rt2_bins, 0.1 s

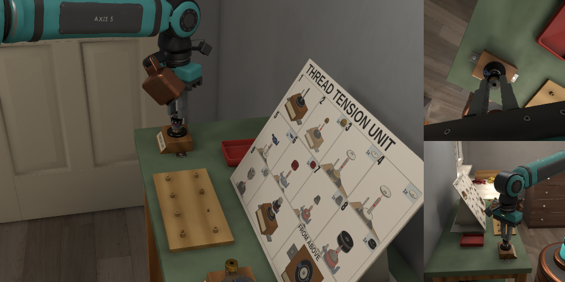R 508 503 87, 0 1 -100, 86 -50 0, 19. Camera 664 -532 616, -6 86 -50, 100 8 2

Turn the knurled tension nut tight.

0 128 128 128 128 128 128 176
